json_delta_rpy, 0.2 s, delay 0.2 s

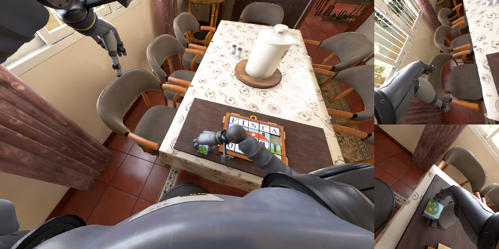R 346 -141 29, 0 0 -100, 49 87 0, 51, tips 15 12 124, 24 78 126, 7 78 125, -10 40 62, -21 40 56. L 539 131 420, 0 0 -100, -100 0 0, 96, tips 15 12 123, 21 -106 124, 4 -106 125, -13 -107 122, -28 -104 102. Base. Camera 118 -12 652, 53 -10 -84, -18 -98 0

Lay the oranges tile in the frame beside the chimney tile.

{"right": {"position": {"x": -0.2, "y": -1.0, "z": 8.0}, "grip": 0.37, "ring": {"ring_x": 0.0, "ring_y": 0.5, "ring_z": -1.5}, "little": {"little_x": -0.2, "little_y": 0.2, "little_z": -1.2}}}
